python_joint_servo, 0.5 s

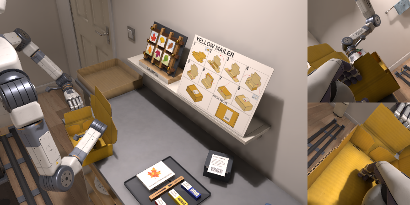R joints 1 20 -33 101 46 -66 -54, 356 -42 837, 1 1 -100, 13 99 1, 80, tips 15 0 125, 21 94 126, 4 94 125, -13 95 121, -28 95 107. L joints 66 55 -121 89 -1 50 40, 365 166 923, -7 -55 -83, 11 82 -56, 40, tips 15 -21 123, 21 -76 125, 4 -76 125, -12 -79 121, -27 -81 109. Torso joints 870. Base. Camera -53 -1118 1899, 49 65 -58, 79 -61 -1
right.servo_j([0.011, 0.344, -0.584, 1.764, 0.800, -1.144, -0.941])
right.gripper.move(0.080)
right.move_thumb(0.015, 0.000, 0.125)
right.move_index(0.021, 0.094, 0.126)
right.move_middle(0.004, 0.094, 0.125)
right.move_ring(-0.013, 0.095, 0.121)
right.move_little(-0.028, 0.095, 0.107)
left.servo_j([1.144, 0.960, -2.109, 1.555, -0.021, 0.867, 0.703])
left.gripper.move(0.040)
left.move_thumb(0.015, -0.021, 0.123)
left.move_index(0.021, -0.076, 0.125)
left.move_middle(0.004, -0.076, 0.125)
left.move_ring(-0.012, -0.079, 0.121)
left.move_little(-0.027, -0.081, 0.109)
torso.move(0.870)
base.move(0.000, 0.000, 0.000)

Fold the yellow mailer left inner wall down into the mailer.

right.servo_j([0.014, 0.346, -0.588, 1.729, 0.813, -1.135, -0.970])
right.gripper.move(0.077)
right.move_thumb(0.012, 0.000, 0.125)
right.move_middle(0.006, 0.091, 0.126)
right.move_little(-0.028, 0.096, 0.107)
left.servo_j([1.147, 0.948, -2.106, 1.569, -0.019, 0.847, 0.715])
left.gripper.move(0.049)
left.move_thumb(0.015, -0.015, 0.124)
left.move_index(0.021, -0.078, 0.125)
left.move_middle(0.004, -0.080, 0.126)
left.move_little(-0.028, -0.081, 0.109)
torso.move(0.869)
